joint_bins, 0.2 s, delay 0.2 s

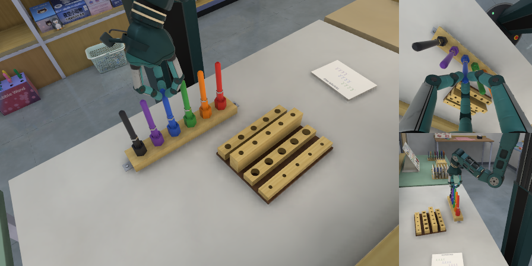R joints 38 3 119 -27 -91 -142, 318 -249 170, 1 0 -100, -11 99 0, 9, tips 0 -13 151, 11 6 151, -11 6 151. Torso joints 817. Camera 746 -411 546, -56 31 -77, 59 80 -11

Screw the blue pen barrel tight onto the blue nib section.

126 137 117 113 102 163 0 128 122 131 136 132 133 121 132 133 128
